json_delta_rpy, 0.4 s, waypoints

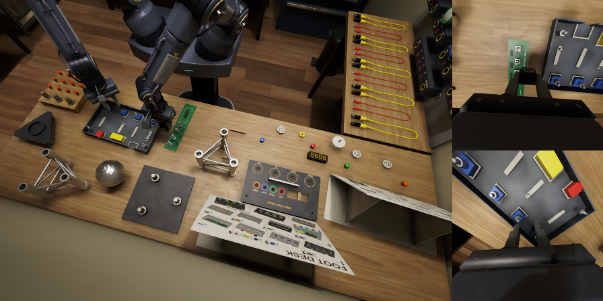R 397 -216 77, 1 0 -100, 76 -66 1, 31. L 432 37 88, 0 0 -100, -3 -100 0, 33. Base. Camera 806 369 858, -39 -7 -92, -25 97 3

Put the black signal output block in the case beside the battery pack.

{"right": {"position": {"x": -67.0, "y": 13.0, "z": -9.5}, "rotation": {"roll": -0.2, "pitch": 0.3, "yaw": 29.5}}, "left": {"position": {"x": 64.6, "y": -87.7, "z": 4.3}, "rotation": {"roll": -0.3, "pitch": -0.2, "yaw": -0.9}, "grip": 0.00}, "base": {"forward": 0.1, "left": -0.3, "turn_left": 0.0}}
